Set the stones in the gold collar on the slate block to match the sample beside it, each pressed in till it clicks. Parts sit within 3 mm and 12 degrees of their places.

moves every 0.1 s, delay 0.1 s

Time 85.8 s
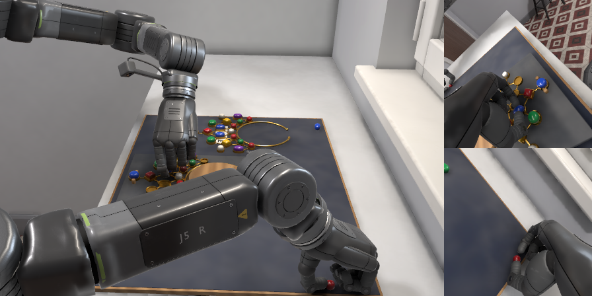C529 R540622369500600500595500531006t518532607i518562608m506543574r490541566l479539560e446575326 L477619437499600499506501600002t517465606i518442608m507455562r490458556l478459551e447579530

L499499500
hold
Rt500505500i501495500 Lt500497499i500503498
R499500499 L499500500501500499500t500501500i500501500
R499501499i500495500 Li500499500
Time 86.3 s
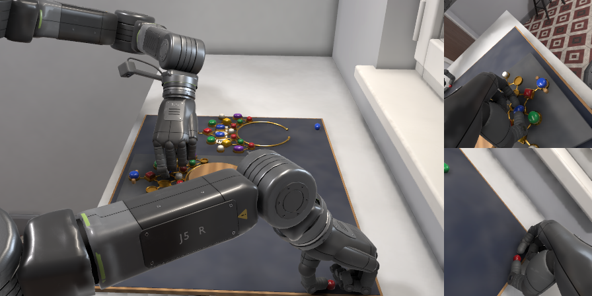C529 R540622369500600500595500531002t518534607i519560608m506543574r490541566l479539560e446575326 L477619437499600499506501600002t517465606i518442608m507455562r490458556l478459551e447579530

Rt500498499i500499499 Lt500502500i500498500
Rt500500498i500497498m500500499l500501499
Rt500501498m500500497r500500497l500500498
Rt500503499i500497499l501500497
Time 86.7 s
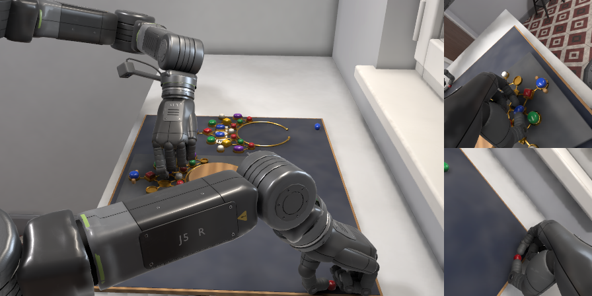C529 R540622369500600500595500531001t518534606i518558607m507543574r490541565l479539559e446575326 L476619437500600500506500600004t517467606i518440608m507455562r490458556l478459551e447579530

Ri500496499m500500497r500500497l501500497 Lt500501500
R499496500t500504499i501496499m500500497r500500497 L500496501
R499490500t500505498i501495498m500500497r500500497l500500498 L500490501t500502500
R500487500t500506498i501494498m500500497r500500497l500500498 L499487500t500501501i500499500m500500501r500500501l500500501
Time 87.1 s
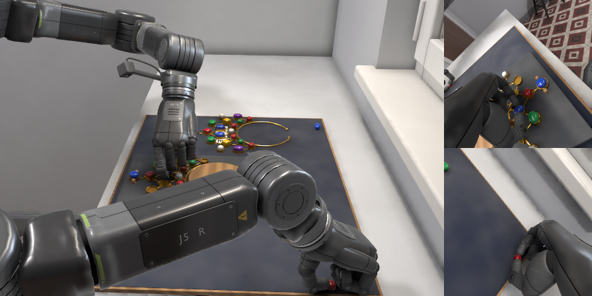C529 R540622368500600500595500531001t518535606i519558608m507544570r490541561l479539556e446575326 L477619437500600501506499600005t518467606i518440608m507455562r490458556l478459551e447578530

Ri501494497m500500497r500500497l500501498 L498490500t500499501m500501506r500500503l500501503
Rt501504498i501496498m500500497l500501498 Lt500499500m500500507r500501504l501503504
R499498501t501503499i500498499r500501498 Lm500500506r500502507l501502505
Rm500501499r499502499l500501499 Lm499500506r500500504l501500503
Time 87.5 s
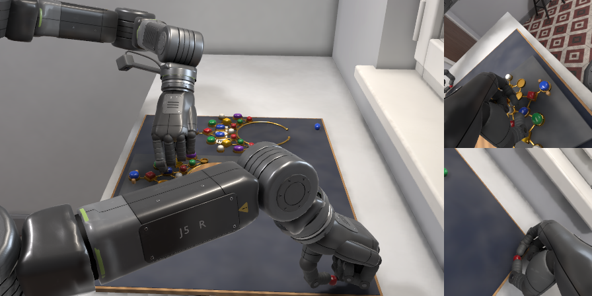C529 R540619368500600500595500531001t517535606i519557608m507544566r490541558l479540553e446574325 L476616437500600500506500600005t518467607i518439608m507456569r490459560l478461554e447577530

Rm500501500r499501500l500501500 Lt500498500i500503500m499501505r500501505l500500505
Rm500500501r500500501 L500500500t500496500i500505500
L501501500t500496500i501505500
Lt500497500i501506499r500500501
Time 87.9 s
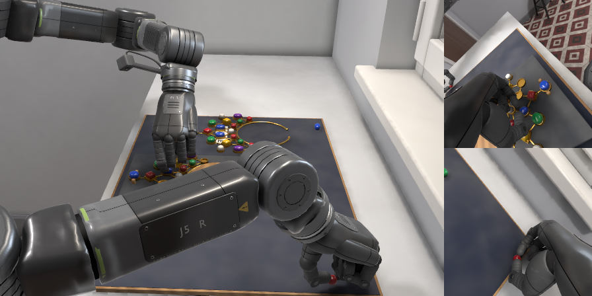C529 R540619369500600500595500531001t518535606i518557608m507544566r490542558l478541553e446574325 L477616437500600500506500600000t518465606i518442608m506457574r490460565l478461560e447577530

L500500500500501500500i501506499
L499499500t500499500
L499500500t500498500i500503500
L499508501t500496500
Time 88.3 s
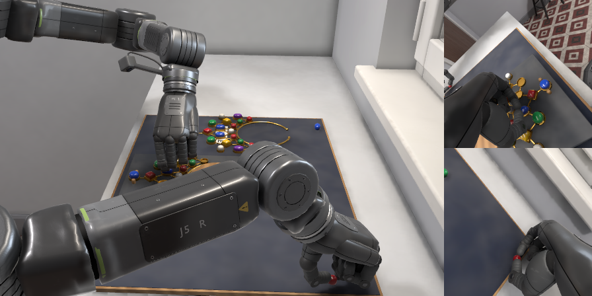C529 R540619369500600500595500531001t518535606i518557608m507544566r490541559l478541553e446574325 L477616437500600500507500600000t518462606i519448608m506457574r490460566l478461560e447577530

L500517501t500496500
L500515502t500498500
L499511502t500498499i500503499r500500499l501500499
L499502501t501495498i501506498m500500497r500500497l501500497
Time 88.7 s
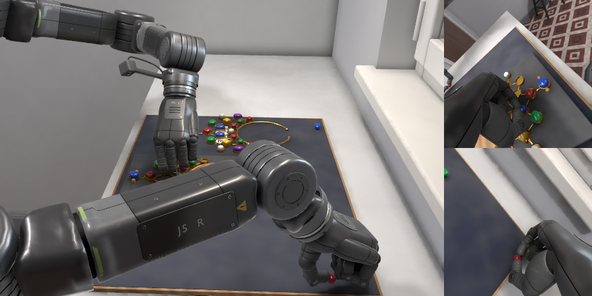C529 R539619369500600500595500531001t518535606i518557608m507544566r490541559l478541553e446574325 L477618437501600499507501600000t518460605i519449606m506457574r490460566l478461560e447579530

L498493501t501493497i501507498
L498491501m500500497r500500497l501500497
Lm500500497r500500497l501499497
Li501507496m500500497r500500497
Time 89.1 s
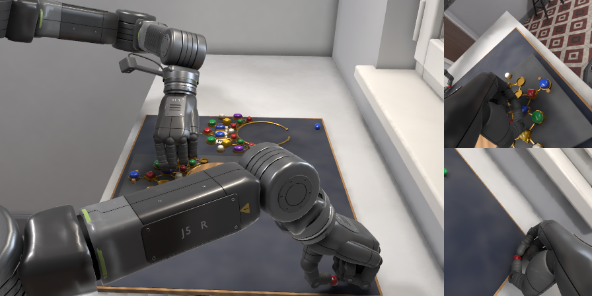C529 R540619369500600500595500531001t518535606i518557608m507544566r490541559l478541553e447574325 L477617437500600500507500600000t518460606i519450607m506457570r490460562l479461556e447578530

L499498500t501492496m500500497r500500497l500500498
Lm500500497r500499497l500500498
Lm500500497l500500498
R498499503 L502498502500498500500i498505497r500500498
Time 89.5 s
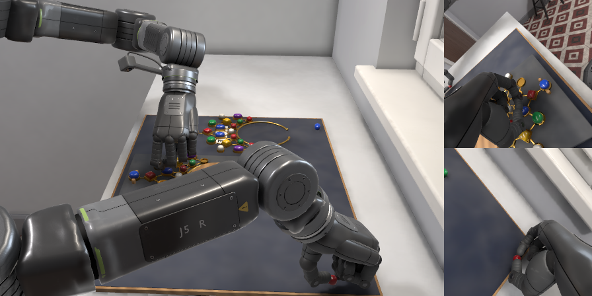C529 R540619368500600500595500531001t518535606i518557608m507544566r490541559l478541553e446574325 L477616437500600500507500600000t517460606i523451607m506457566r490459558l479460553e447578530

R490496515500501500500 L514497510500492500500t501496498i498502498m500500501r500500501l500500501
R482494530500502500500 L529495520500484500500t500505501i497494500m500500506r500502503
R473491545500503500500 L544495530500476500500t500510501i497487501m500499507r500500506l500500504e493491514
R469491554500503500500i501496498e505499506 L552495536500471500500i498488501m500500506e493490514
